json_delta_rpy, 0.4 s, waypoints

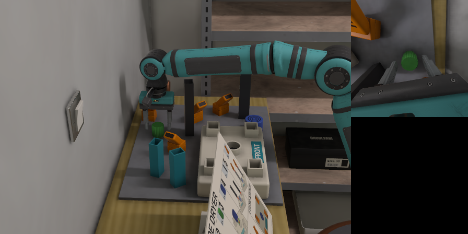R 760 -330 48, 0 0 -100, 97 -25 0, 66. Base. Camera 892 1083 873, -12 -86 -49, -99 15 -2

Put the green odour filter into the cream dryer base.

{"arm": {"position": {"x": -0.4, "y": 0.8, "z": 0.6}, "rotation": {"roll": 0.1, "pitch": 0.1, "yaw": 0.0}, "grip": 0.33}, "base": {"forward": 0.0, "left": -0.1, "turn_left": 0.0}}
